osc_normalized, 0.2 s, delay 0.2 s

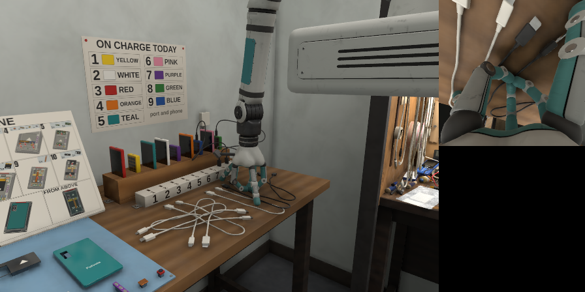R 488 -149 1, 0 0 -100, -38 -93 0, 0, tips 0 -7 134, 110 -36 131, 6 5 134, -5 5 134, -109 -35 133. Base. Camera -31 560 354, 65 -72 -23, -74 -67 -1

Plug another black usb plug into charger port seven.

[0.000, 0.000, 0.000, 0.000, 0.000, 0.000, 0.94, 0.000, 0.000, 0.000, -0.022, 0.007, 0.015, 0.000, 0.000, 0.000, 0.000, 0.000, 0.000, 0.008, 0.003, 0.007, 0.000, 0.000, 0.000]
